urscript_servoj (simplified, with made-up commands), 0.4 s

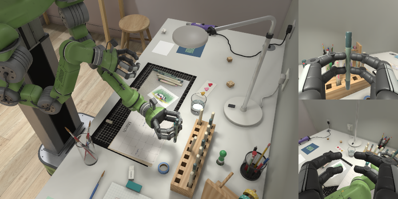R joints -20 -27 87 95 49 -110 119, 502 19 319, 74 52 -42, 57 -82 0, 24, tips 18 -20 131, 18 20 130, -18 20 131, -18 -20 130. L joints -30 0 83 5 57 12 27, 728 -126 180, 93 -36 5, -36 -93 0, 7, tips 18 11 129, 18 -12 129, -18 -11 129, -18 11 129. Torso joints 523. Base. Camera 887 -674 973, -30 61 -73, 91 41 -4
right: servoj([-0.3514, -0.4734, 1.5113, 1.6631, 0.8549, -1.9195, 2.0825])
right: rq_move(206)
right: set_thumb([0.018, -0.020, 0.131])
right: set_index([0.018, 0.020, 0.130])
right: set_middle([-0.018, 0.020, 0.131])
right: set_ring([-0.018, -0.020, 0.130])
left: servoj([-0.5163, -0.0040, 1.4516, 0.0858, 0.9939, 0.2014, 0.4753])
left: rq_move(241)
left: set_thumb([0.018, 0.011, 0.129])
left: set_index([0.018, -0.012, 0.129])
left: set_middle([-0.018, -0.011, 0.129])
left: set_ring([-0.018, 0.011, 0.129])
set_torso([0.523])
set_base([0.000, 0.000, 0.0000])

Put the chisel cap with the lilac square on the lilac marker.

right: servoj([-0.3519, -0.4760, 1.5130, 1.6638, 0.8564, -1.9197, 2.0821])
right: set_thumb([0.018, -0.021, 0.131])
right: set_index([0.018, 0.020, 0.131])
right: set_middle([-0.018, 0.021, 0.131])
left: servoj([-0.6021, 0.5280, 0.8266, 0.0772, 0.9799, 0.4444, 0.3871])
left: rq_move(255)
left: set_thumb([0.018, -0.001, 0.122])
left: set_index([0.017, 0.008, 0.116])
left: set_middle([-0.018, 0.009, 0.116])
left: set_ring([-0.018, -0.010, 0.115])
set_base([0.000, 0.000, -0.0001])
